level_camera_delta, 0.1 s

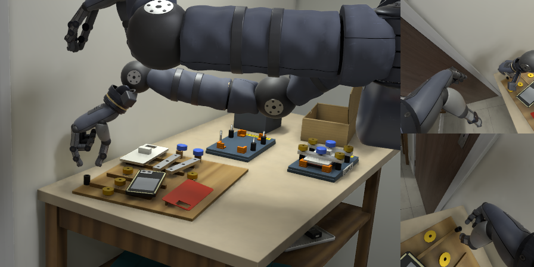R -222 514 1435, 1 100 0, -99 1 -10, 14, tips 15 26 124, 15 68 126, 6 44 74, -10 41 66, -22 39 59. L -164 221 1254, 0 100 0, 95 0 -30, 96, tips 15 12 123, 21 -106 124, 4 -106 125, -13 -107 122, -28 -104 102. Base. Camera 578, 2 29 96, 100 -6 0

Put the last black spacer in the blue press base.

R498504497500500501499t500500500i500499500m500500500r500500500l501500499 L500500501 B500500500
